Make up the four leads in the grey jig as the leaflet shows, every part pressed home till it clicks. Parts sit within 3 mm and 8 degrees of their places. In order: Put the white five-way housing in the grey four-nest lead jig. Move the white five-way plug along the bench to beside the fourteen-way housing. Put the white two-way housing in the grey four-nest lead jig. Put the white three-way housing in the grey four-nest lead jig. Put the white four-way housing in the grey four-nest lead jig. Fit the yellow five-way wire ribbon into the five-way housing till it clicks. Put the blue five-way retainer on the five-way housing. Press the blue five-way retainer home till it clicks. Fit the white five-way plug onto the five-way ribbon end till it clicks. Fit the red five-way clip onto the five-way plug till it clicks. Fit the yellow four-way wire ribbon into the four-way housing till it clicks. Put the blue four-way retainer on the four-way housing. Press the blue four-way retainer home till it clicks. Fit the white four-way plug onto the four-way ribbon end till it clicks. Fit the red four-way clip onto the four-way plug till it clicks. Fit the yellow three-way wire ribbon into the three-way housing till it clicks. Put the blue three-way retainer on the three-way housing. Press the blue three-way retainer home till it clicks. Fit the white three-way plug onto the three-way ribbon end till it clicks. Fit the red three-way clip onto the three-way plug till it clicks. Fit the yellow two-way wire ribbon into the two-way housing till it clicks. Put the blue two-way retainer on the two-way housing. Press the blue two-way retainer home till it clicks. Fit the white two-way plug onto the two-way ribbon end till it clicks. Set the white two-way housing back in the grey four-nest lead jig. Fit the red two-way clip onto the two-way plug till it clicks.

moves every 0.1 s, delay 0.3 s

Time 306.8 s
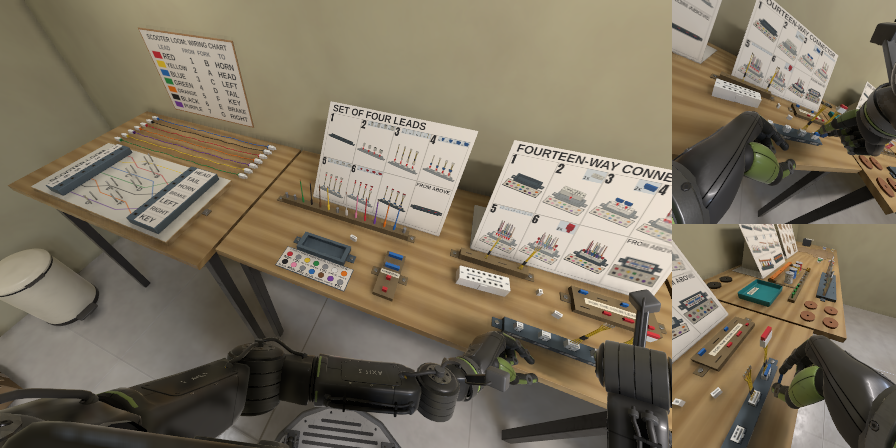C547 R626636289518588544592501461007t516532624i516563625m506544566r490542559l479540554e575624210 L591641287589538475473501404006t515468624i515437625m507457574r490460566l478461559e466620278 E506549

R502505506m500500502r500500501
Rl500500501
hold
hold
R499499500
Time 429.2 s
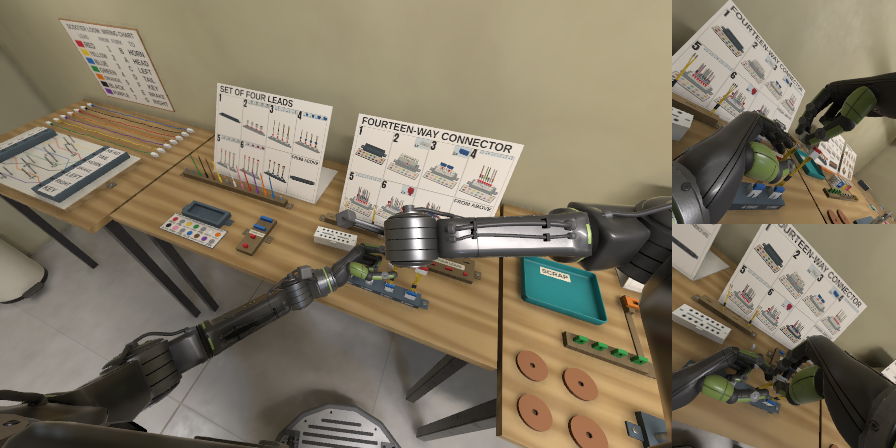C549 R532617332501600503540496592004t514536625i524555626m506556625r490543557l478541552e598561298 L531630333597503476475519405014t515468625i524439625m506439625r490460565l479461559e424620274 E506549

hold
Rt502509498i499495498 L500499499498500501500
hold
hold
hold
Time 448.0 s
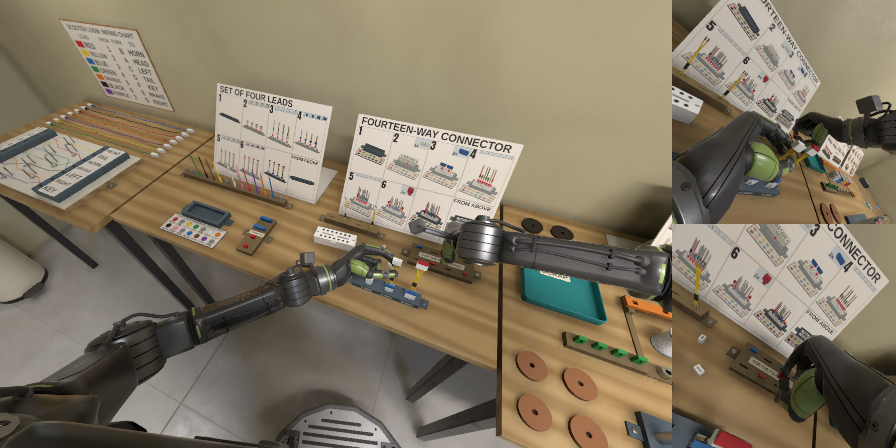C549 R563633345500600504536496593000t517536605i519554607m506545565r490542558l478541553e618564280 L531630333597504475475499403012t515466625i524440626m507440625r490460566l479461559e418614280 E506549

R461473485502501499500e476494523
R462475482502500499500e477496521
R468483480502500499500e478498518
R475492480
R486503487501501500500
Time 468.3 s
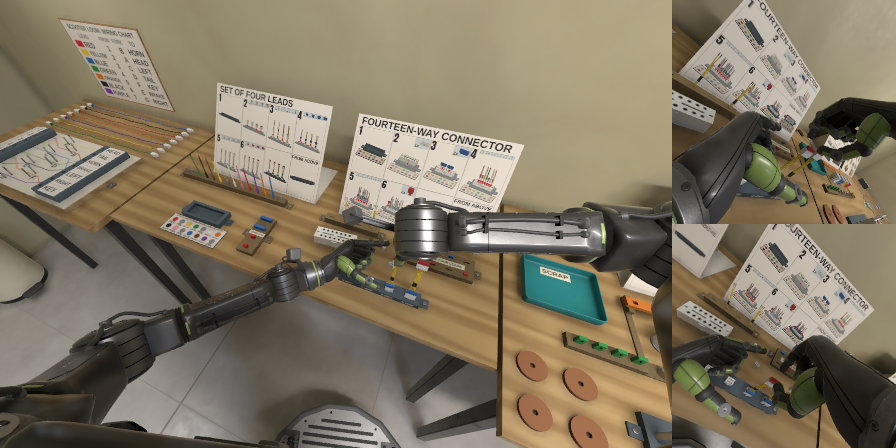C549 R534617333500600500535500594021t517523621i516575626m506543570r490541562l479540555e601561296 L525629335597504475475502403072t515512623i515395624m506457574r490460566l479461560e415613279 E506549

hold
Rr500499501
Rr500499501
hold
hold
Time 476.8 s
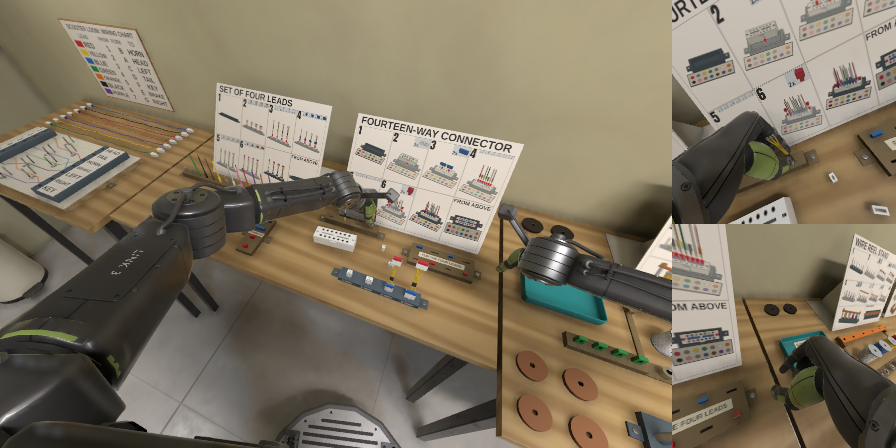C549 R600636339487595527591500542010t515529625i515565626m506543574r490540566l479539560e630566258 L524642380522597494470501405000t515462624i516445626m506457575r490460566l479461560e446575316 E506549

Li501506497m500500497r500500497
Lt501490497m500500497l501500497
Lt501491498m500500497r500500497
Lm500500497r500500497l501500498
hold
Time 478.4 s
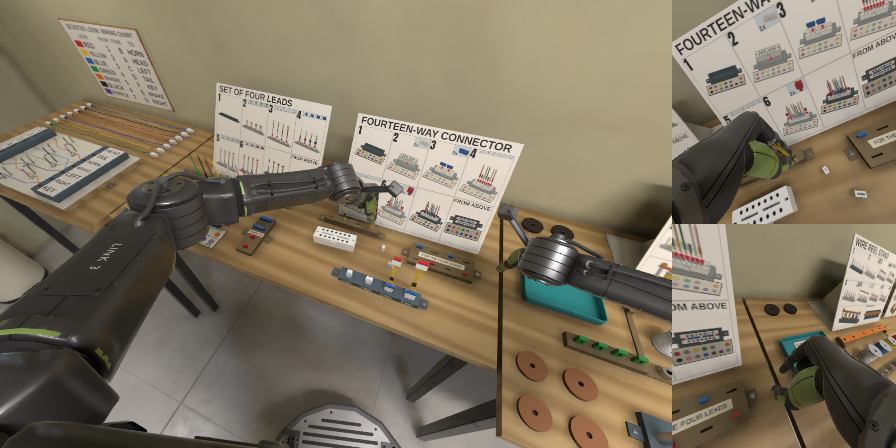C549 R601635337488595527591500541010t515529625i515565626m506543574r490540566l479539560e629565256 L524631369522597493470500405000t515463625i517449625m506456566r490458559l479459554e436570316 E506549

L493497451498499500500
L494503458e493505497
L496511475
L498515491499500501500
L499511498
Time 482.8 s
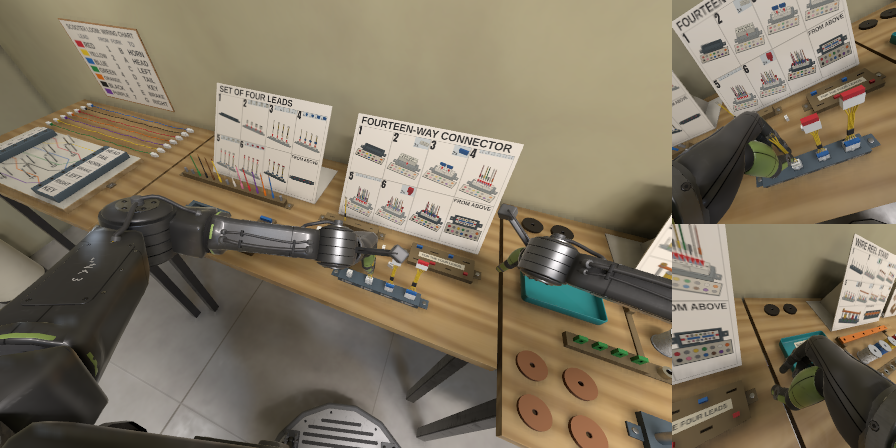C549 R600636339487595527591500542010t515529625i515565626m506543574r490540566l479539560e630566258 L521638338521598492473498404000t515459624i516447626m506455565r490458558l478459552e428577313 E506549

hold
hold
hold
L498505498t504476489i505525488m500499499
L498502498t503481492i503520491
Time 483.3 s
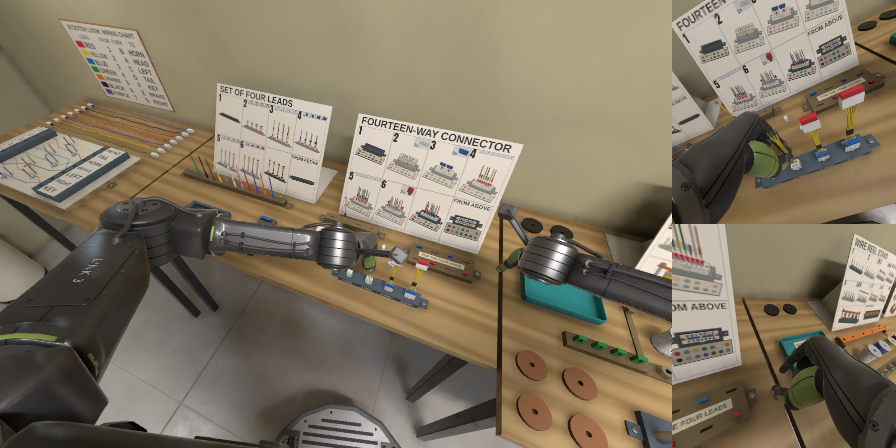C549 R600636339487595527591500542010t515529625i515565626m506543574r490540566l479539560e630566259 L521639339521597493473499404000t516459624i517447626m506455563r490457556l478458551e428578313 E506549

L499500498t503485494i503516493
L500499499t502487496i502514495
Lt501490497i500513496
Lt502490497i501511496
Lt502491497i501510497
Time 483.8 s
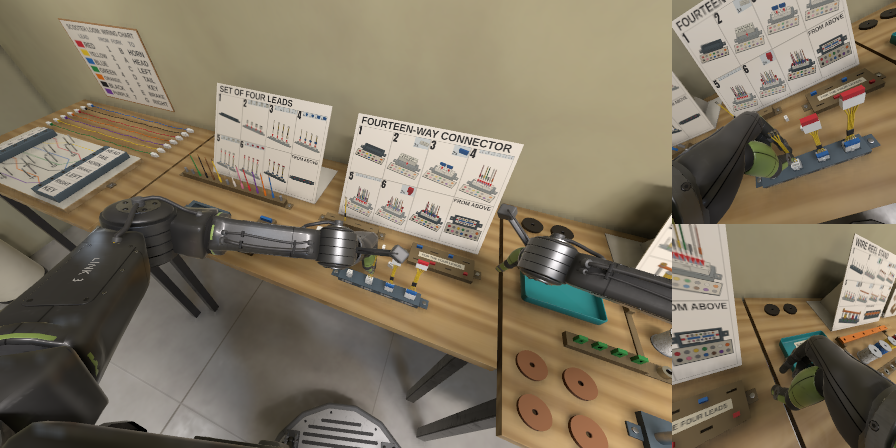C549 R600636339487595527591500542010t515529625i515565626m506543574r490540566l479539560e630566259 L521638339521598492473498404000t516459624i518446626m506454562r490457556l478458551e428577313 E506549

Lt502491497i501509497
Lt501494498i500507498m500500501
Lt501498499i501502499m500500501
Lt500500499i500498500m500500499
Lt500502500i500495501m500500499
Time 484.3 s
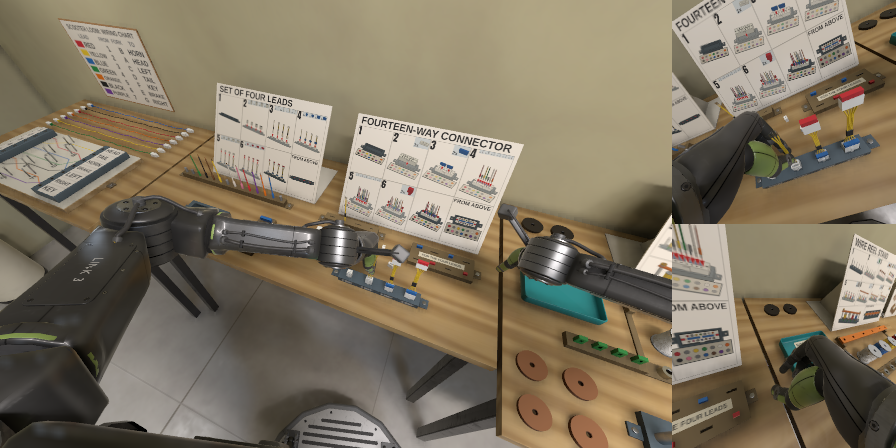C549 R600636339487595527591500542010t515529625i515565626m506543574r490540566l479539560e630566258 L521638339521598492473498404000t516461625i516447626m506454562r490457556l478458551e428577313 E506549

Lt500503500i499490501
Lt500508500i498484500m500501505r500502503l501502502
Lt500507500m500501506r500501503l500501503
L499498499t500503500i499494499r500502506l501502505
Li500502499m500502505l500501503
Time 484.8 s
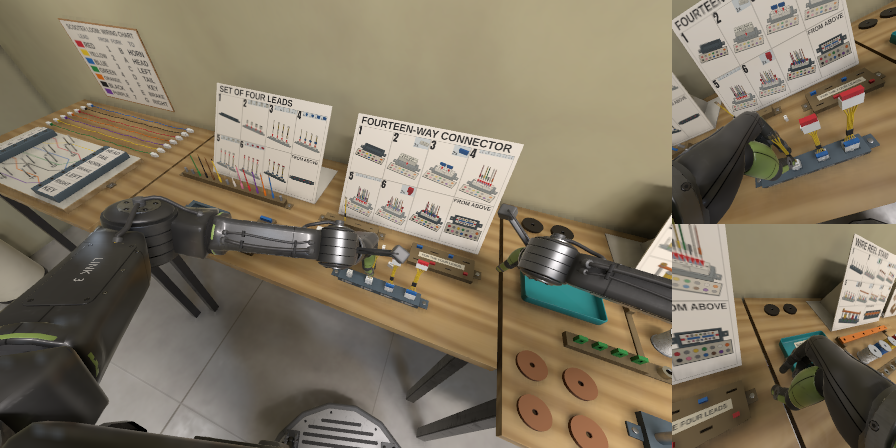C549 R600636339487595527591500542010t515529625i515565626m506543574r490540566l479539560e630566258 L521638338520598492473498404003t516466625i516440628m506455563r490457557l478459551e428578313 E506549

Lm500501504
Lm500500505r500500502l500500502
Lm500500502r500500502
Lm500500502r500500502
Lr500500502l501500502
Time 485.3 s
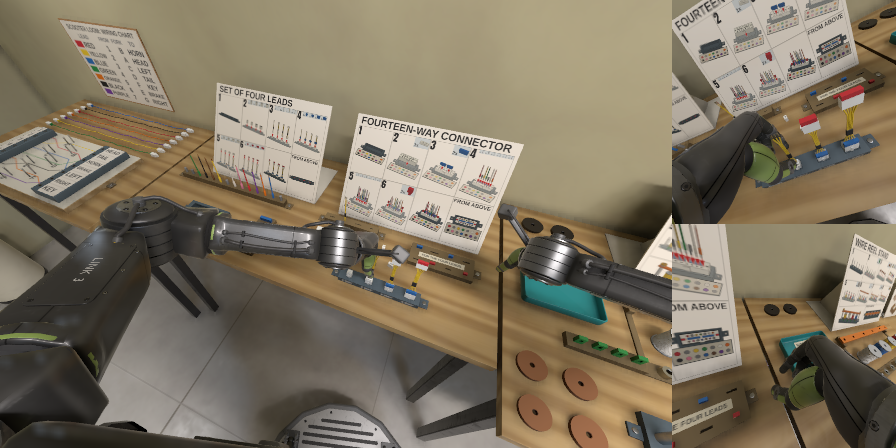C549 R600636339487595527591500542010t515529625i515565626m506543574r490540566l479539560e630566258 L521638338521598492473498404007t516469625i515437626m506457571r490459563l478460556e428577313 E506549

hold
Lt500498499i500501499
L499498498501501499500t500493498i501506498
L499498497502502499500t500499500i500501500m500500501
L499498497502502499500t500495499i500504499m499500500
Lt500491497i501508497m500500497r500500497l500500498
L499499499501501500500t501486495i502513495
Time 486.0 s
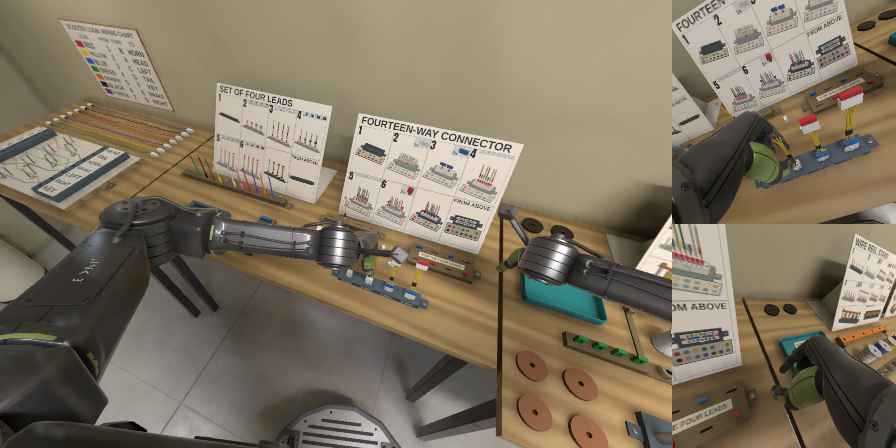C549 R600636339487595527591500542010t515529625i515565626m506543574r490540566l479539560e630566258 L521638338521597493472499404002t516465624i516441624m507457574r490459566l479461559e428578313 E506549

Lt501490497i502509497m500500497r500500497l501500497
Lt501495499i501505499m500500497r500500497
Lm500500497l501499498
Lm500500497r500500497l500500498
Lt500496499i500504499m500500497l500500498
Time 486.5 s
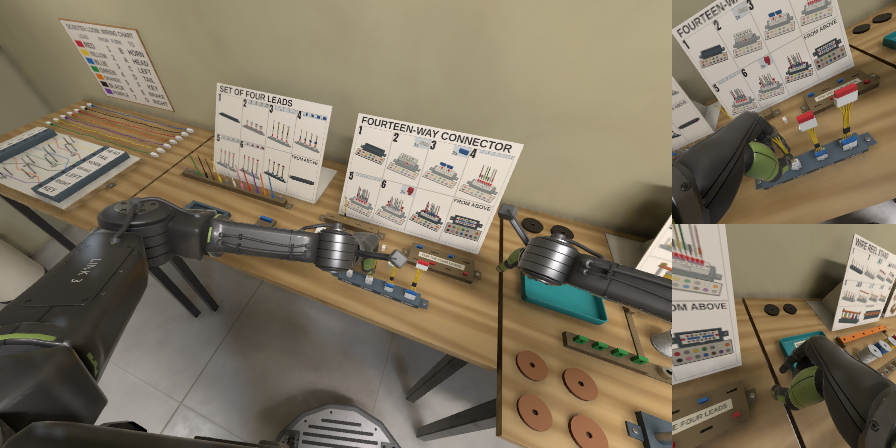C549 R600636339487595527591500542010t515529625i515565626m506543574r490540566l479539560e630566258 L521638338521598494470501405000t516460622i517445623m506457571r490459563l479460556e427578312 E506549

Lt500495498i500505498m500500497r500499497l500500498
Lt500494498m500500497l500499498
Li501506498m500500497r500499498l500499498
Lt501493498m500499498r499499498
Ll500499499
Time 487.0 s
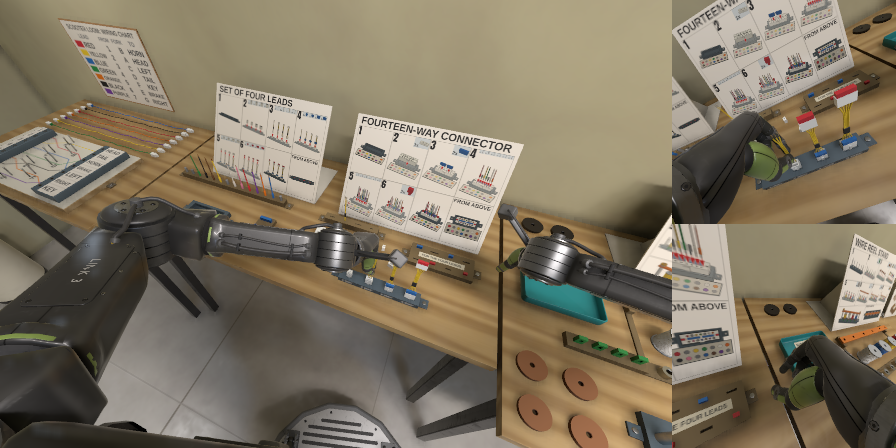C549 R600636339487595527591500542010t515529625i515565626m506543574r490540566l479539560e630566258 L521638338521598494470501405000t516460623i517446623m506457565r490459558l479460553e427578312 E506549

Lm500499499r500499499l500499499
Lr500499499
hold
L498499499
L497499499
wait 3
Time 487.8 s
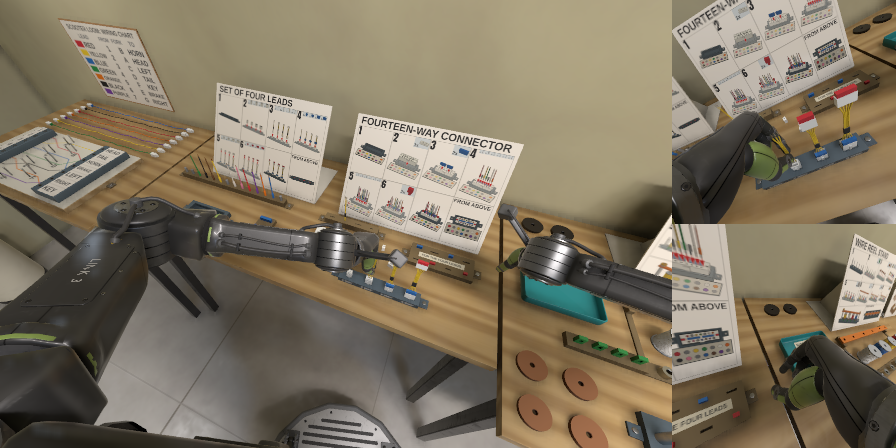C549 R600636339487595527591500542010t515529625i515565626m506543574r490540566l479539560e630566258 L521638338521598494470501405000t516460623i516445624m507455563r490457556l478458551e427578312 E506549

hold
hold
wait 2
L498499500t502486495i503514495m500500501r500500501l500500501
Lt503477489i504523489
L498501499t503476488i504524487
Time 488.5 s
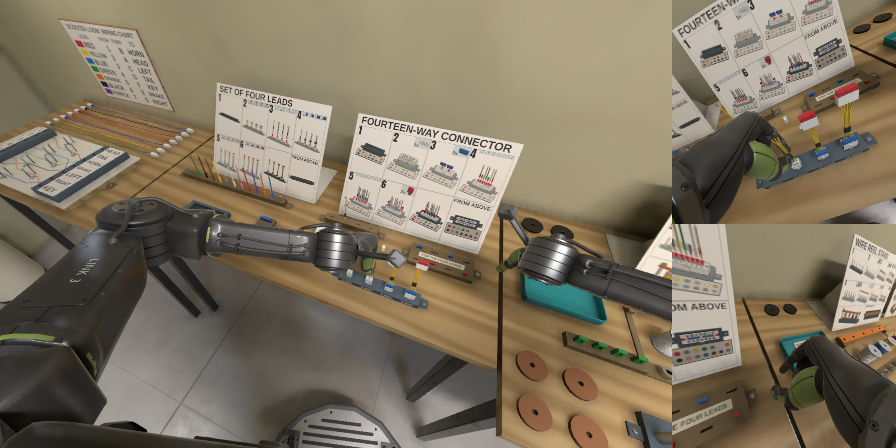C549 R600636339487595527591500542010t515529625i515565626m506543574r490540566l479539560e630566258 L521638338521598494470501405000t516460623i516445624m507455563r490457556l478458551e427578312 E506549

L498504499t503475488i503524487r500500499l501500500e500499500
L498506499m500500499
L497508498l500500499
L497510498t504475488
L497511498
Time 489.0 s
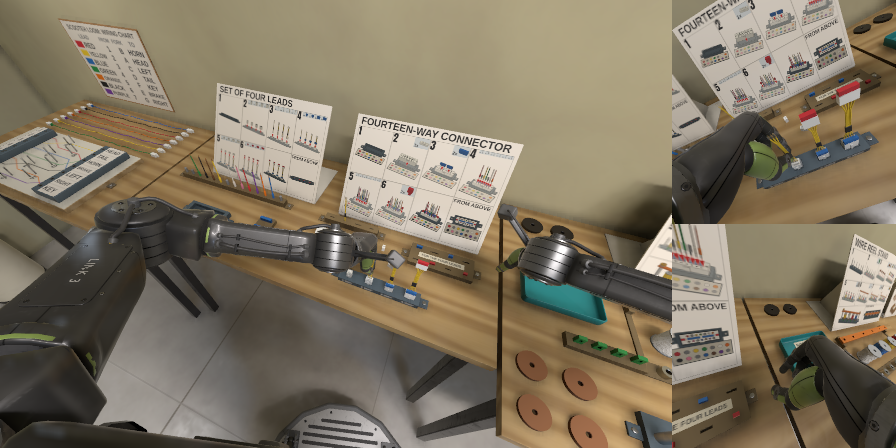C549 R600636339487595527591500542010t515529625i515565626m506543574r490540566l479539560e630566258 L520638338522597495470502405000t515459623i517447624m507455564r490457556l478458552e427578312 E506549

hold
L497510498
hold
hold
L498507498t502478490i503521490r500499500
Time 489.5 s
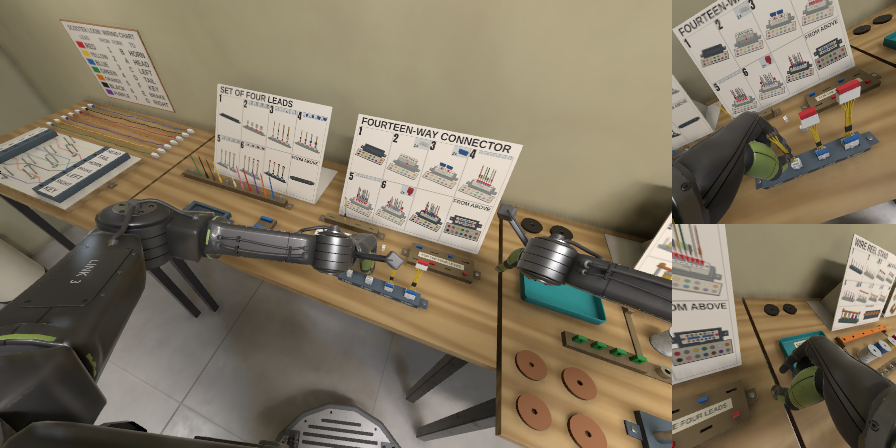C549 R600636340487595527591500542010t515529625i515565626m506543574r490540566l479539560e630566259 L520639339522597495470502405000t516459623i517447624m507455563r490458556l478458551e427578313 E506549

L498503498t501484493i502515493
L499500499t501488495i501511495
L499499499t501491497i501509497
L499498499t501493498i501507498
Lt501494498i501506498
Lt502495498i501504498
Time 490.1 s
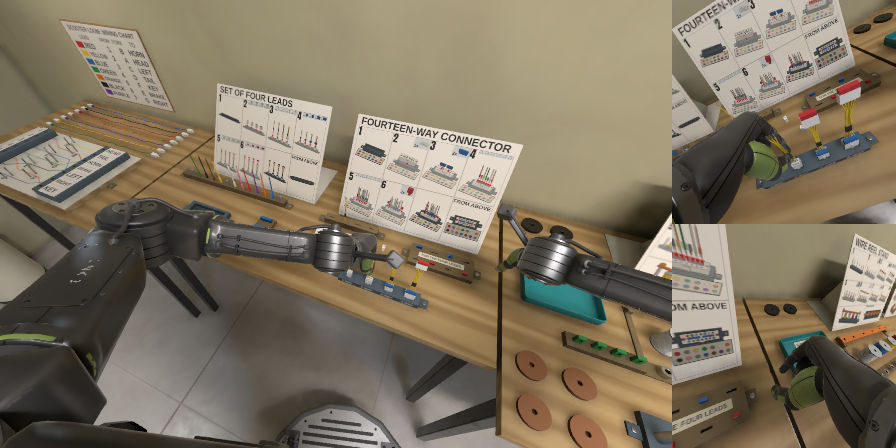C549 R600636340487595527591500542010t515529625i515565626m506543574r490540566l479539560e630566259 L520639339521598495470501405000t515459623i516446624m507455563r490457556l478458551e427578313 E506549

Lt502496499i501504499
Lt501497499i500503499
Lt500499500i500501500
Lt500501500i500499500
Lt500503500i500497500
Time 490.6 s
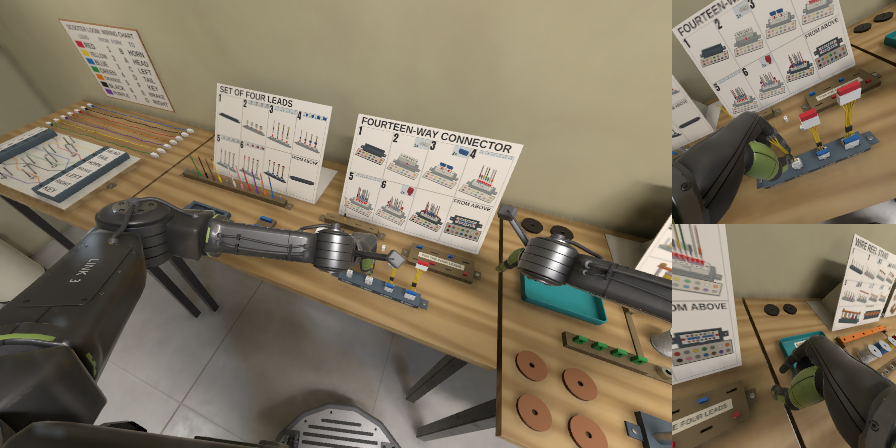C549 R600636339487595527591500542010t515529625i515565626m506543574r490540566l479539560e630566258 L520638338521598494470501405000t515460623i517445624m507455563r490457556l478458551e427578312 E506549

Lt499503500i499496500
hold
Lt500503500i499497500m500501504r500502503l501501503
Lt500504501i499497501r500501503l500501503
Lm500501508r500502506l501502506
Ll500501503
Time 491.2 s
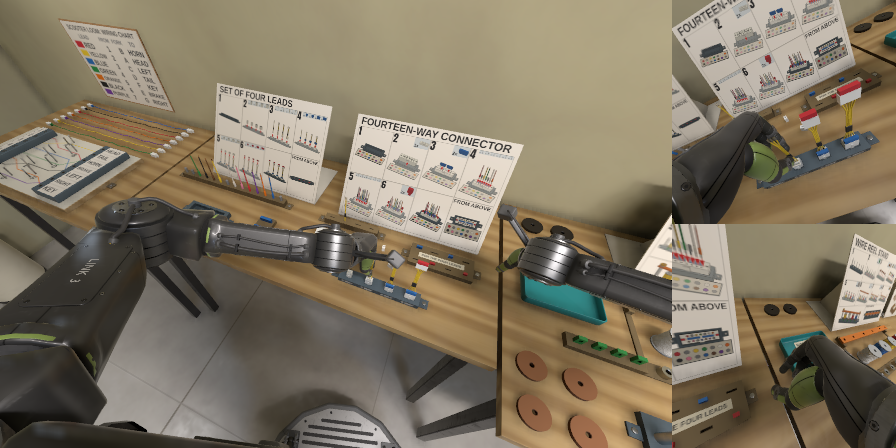C549 R600636339487595527591500542010t515529625i515565626m506543574r490540566l479539560e630566258 L520638338521598494470501405001t514464623i516441625m507455563r490457556l478458551e427578312 E506549

Lt501502500i500499500l500500503
Lm500500502r500500502l500500502
Lt500501500m499500502r500500502
R500498500500501500500 L498498500m499500502r500500502
R503497502501504500500 L489495503500500499500m500500502r500500502l501500501
R506495505503507501500 L481490507
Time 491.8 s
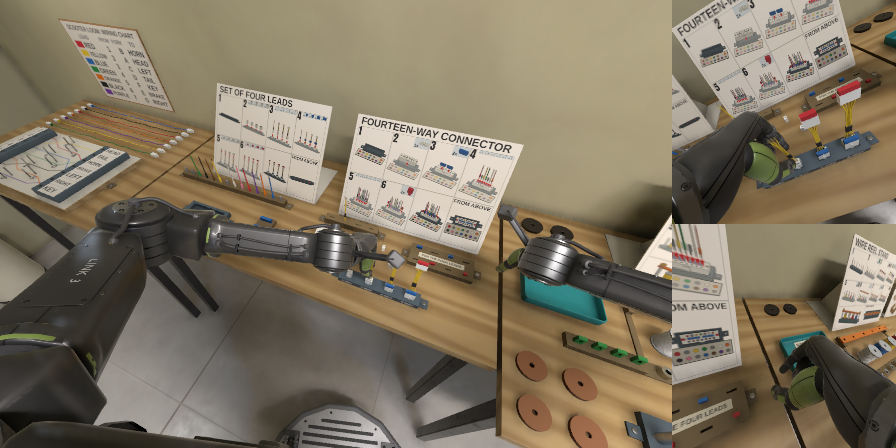C549 R600636339487595527591500542010t515529625i515565626m506543574r490540566l479539560e630566258 L520638338521598494470501405007t515469624i515438625m507457572r490459563l478460558e427578312 E506549

R509493508504510501500 L478477507499499496500e475484497
R513492510505513501500e497499508 L482464503498499493500l500501501e472480496
R514491512506514501500 L491457494497500491500e477481496
R514491512506514501500 L501459484496500491500e486487497
R513492510505513501500 L512475472496500491500e497499499
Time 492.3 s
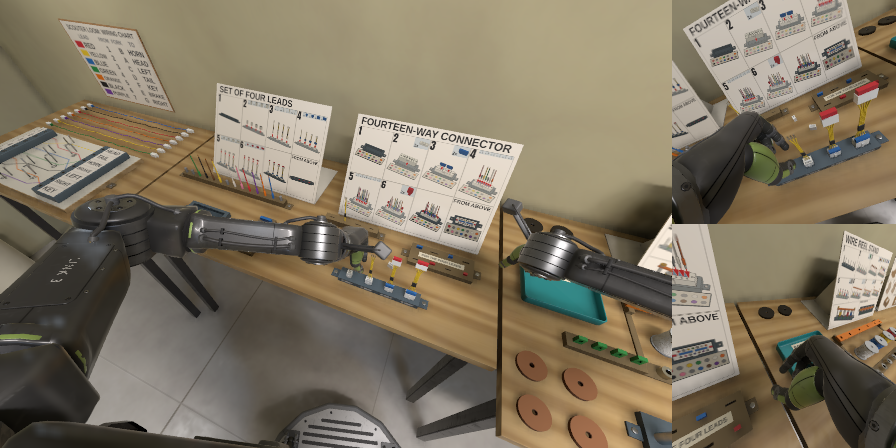C549 R603634342489594532594500533010t515529625i515565626m506543574r490540566l479539560e629566259 L514633340524597494471501404007t515469624i515437625m507457574r490459565l479460559e419574311 E506549

R511493509504511500500 L520495463497500490500e506516498
R508495506503508500500 L523515462497499490500e510530496
R505495504502505500500 L521526465497499490500e511536492
R502497502501503499500 L520533467496500490500e510540488
L519535470497500490500e509542484
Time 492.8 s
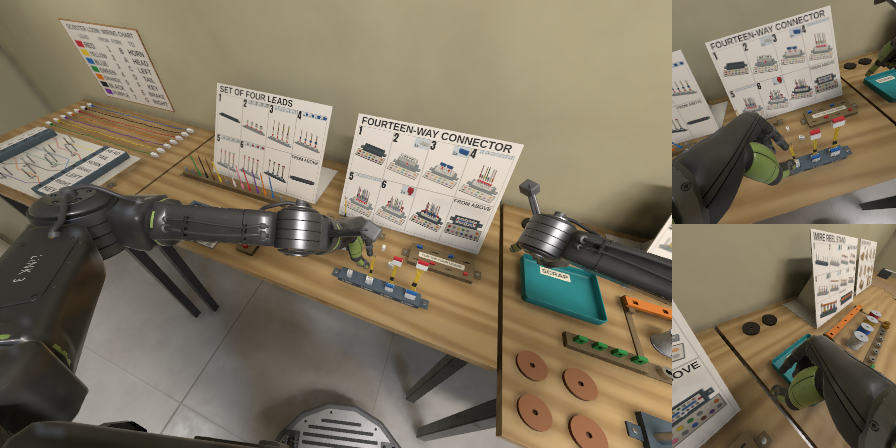C549 R612630349497590543600500507010t515529625i515565626m506543574r490540566l479539560e627566264 L519619328542590489471501404007t515469624i515437625m507457574r490459565l479461560e415575309 E506549

L517535474497499490500e508540481
L515531477497499491500e507534480
L512524483498500493500e506526484
L508516490499500495500e505517489
L504508495
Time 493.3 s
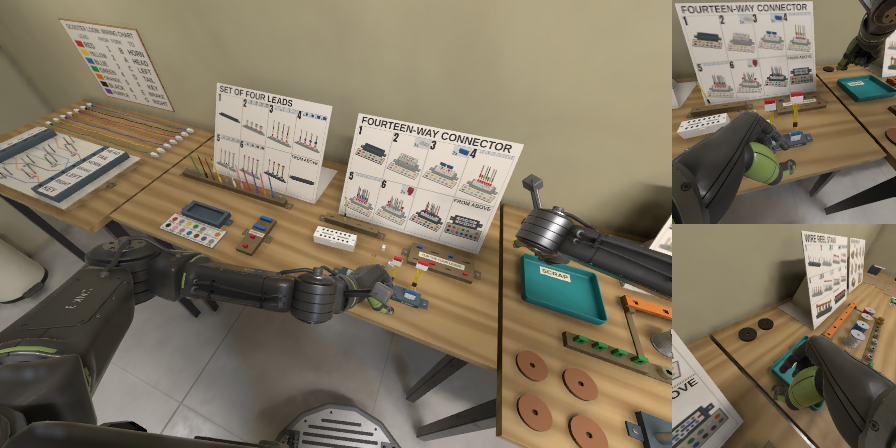C549 R613630350499590544600500503010t515529625i515565626m506543574r490540566l479539560e627566265 L530635313557581484473501404007t515469624i515437625m507457574r490459565l479461560e420592302 E506549

hold
L499499499
hold
hold
hold
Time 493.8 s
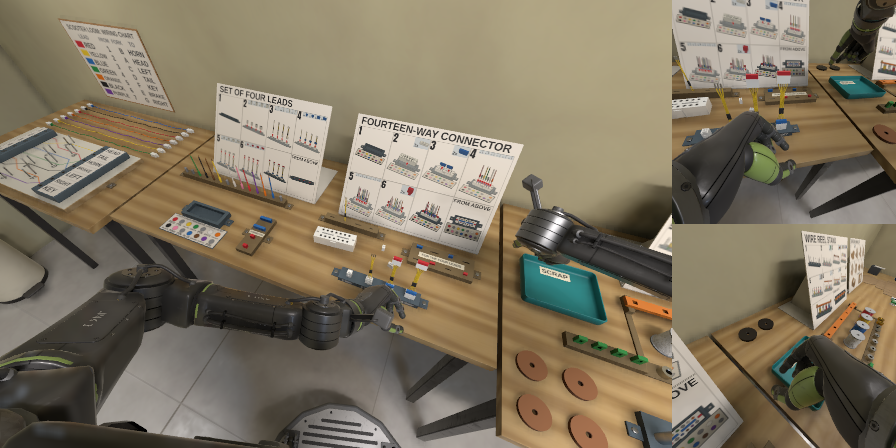C549 R613630350499590544600500504010t515529625i515565626m506543574r490540566l479539560e627566265 L535643309562576483473501404007t515469624i515437625m507457574r490459565l479461560e422601297 E506549

R499498499
R498498499
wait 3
B500503500
B501511500
B502523500
R495497500500500500500 B504535500
B505545501
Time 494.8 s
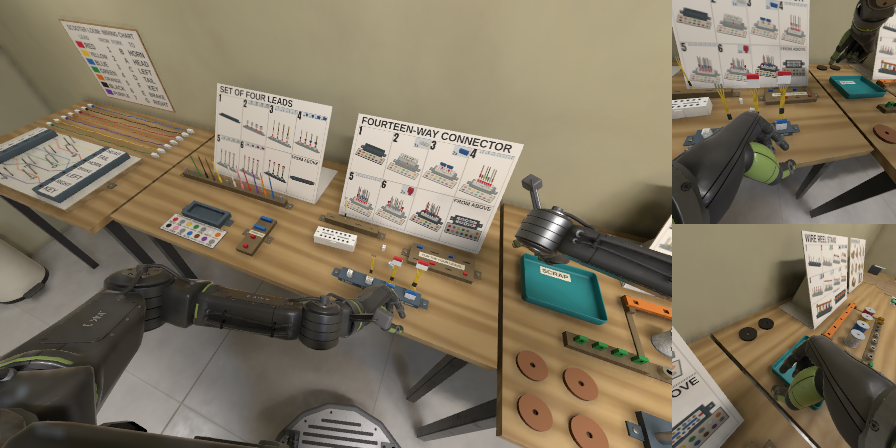C549 R612630350498590544600500504010t515529625i515565626m506543574r490540566l479539560e626566265 L534643309562576483473501404007t515469624i515437625m507457574r490459565l479461560e421601297 E506549

B505553501
B505559501
B506563500
B506563500
B506562500
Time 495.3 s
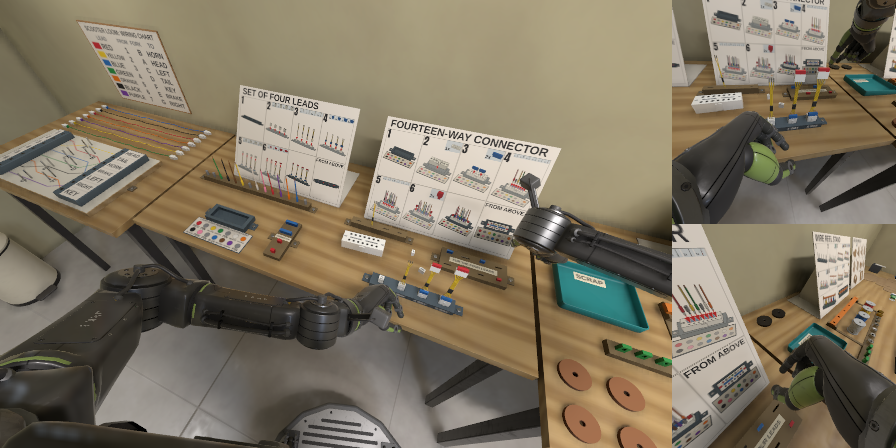C549 R607628349499590544600500502010t515529625i515565626m506543574r490540566l479539560e624565264 L529642309562576482472501404007t515469624i515437625m507457574r490459565l479461560e419599298 E506549

B506558501
B505552501
R501499499 B504543501
B503534500
B502522500
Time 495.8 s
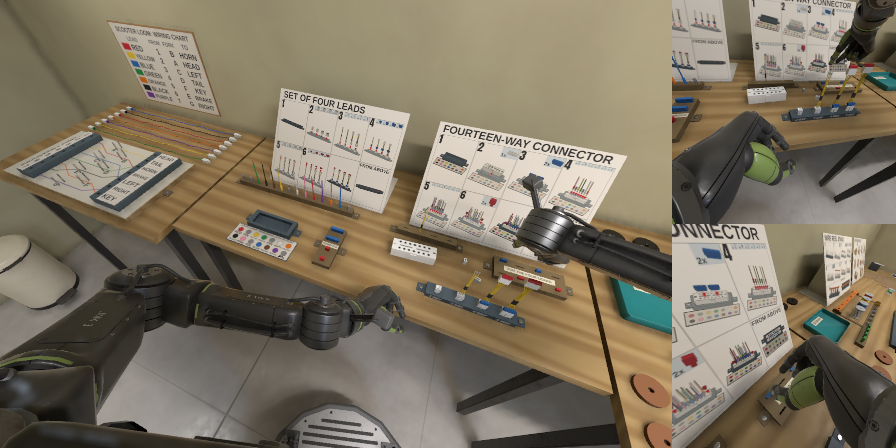C550 R610631349499590544600500502010t515529625i515565626m506543574r490540566l479539560e627568263 L532645308562576482472501404007t515469624i515437625m507457574r490459565l479461560e422603297 E506549

B501510500
hold
hold
hold
hold
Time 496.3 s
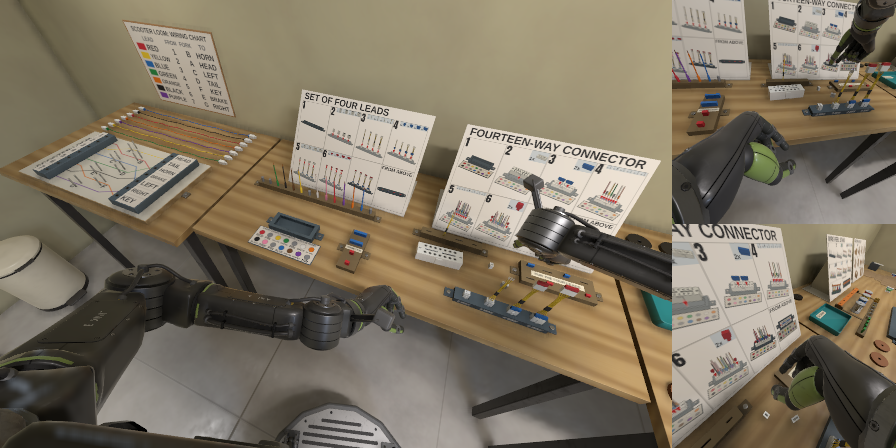C549 R615627345499590544600500502010t515529625i515565626m506543574r490540566l479539560e628564259 L537641304562576482472501404007t515469624i515437625m507457574r490459565l479461560e424598294 E506549

hold
hold
hold
hold
hold
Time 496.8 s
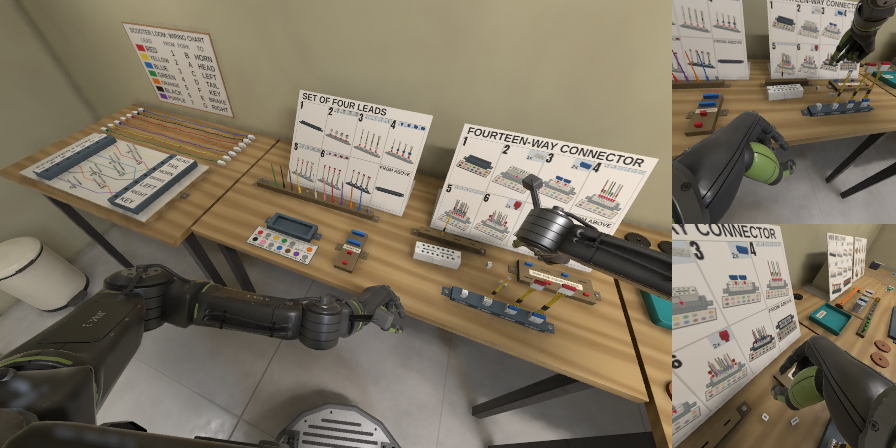C549 R614632347499590544600500501010t515529625i515565626m506543574r490540566l479539560e627569262 L535646307562576482471501404007t515469624i515437625m507457574r490459565l479461560e422603298 E506549

R503502499502504500500 L505499499499500496500
R508506498503508500500 L511499500498500491500
R513511497504511499500 L517499501496499488500
R517513496506514499500 L522499500495499485500
R519513496506515499500 L525500500496499483500
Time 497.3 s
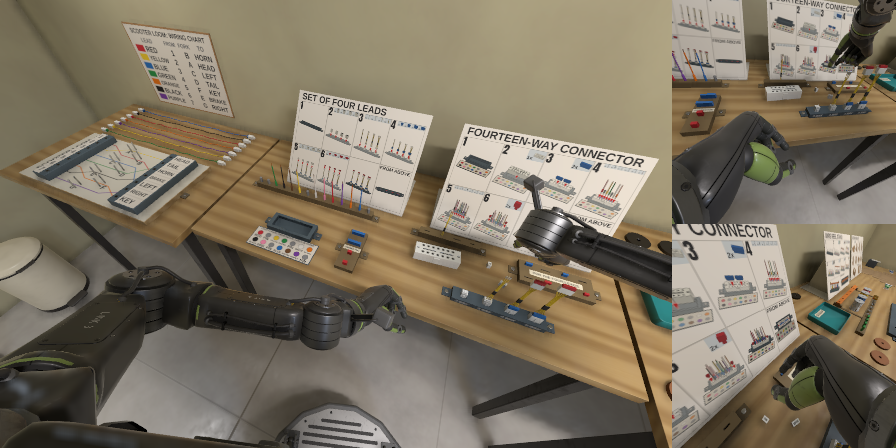C549 R616633347501589546600500497010t515529625i515565626m506543574r490540566l479539560e626569262 L537646307565573481471501404007t515469624i515437625m507457574r490459565l479461560e422604298 E506549

R519513496506515498500 L524500500496499484500
R514513497505514498500 L522499500496499485500e515519482
R509514498504512498500 L519499500496499486500
R504513499503507498500 L514500500497499489500
R500512499501503499500 L509500500498500493500
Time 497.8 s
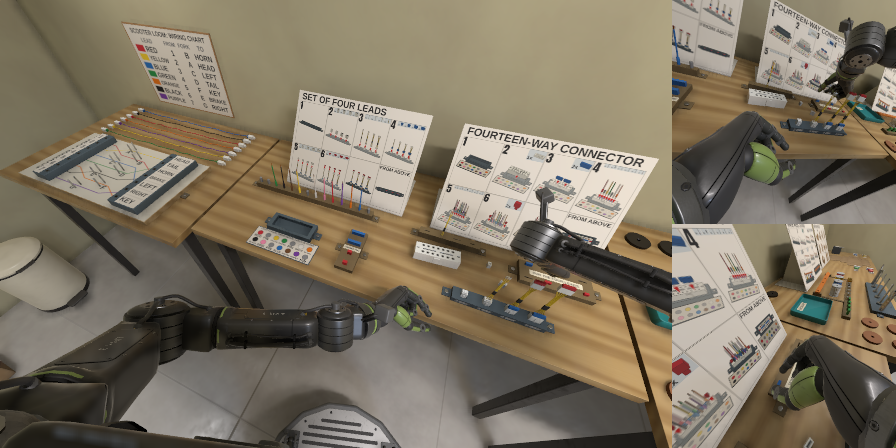C549 R626641346515584552596500472010t515529625i515565626m506543574r490540566l479539560e625574263 L551645308583551476472501404007t515469624i515437625m507457574r490459565l479461560e428614289 E506549

R499507499
L500499499500499499500
hold
hold
hold
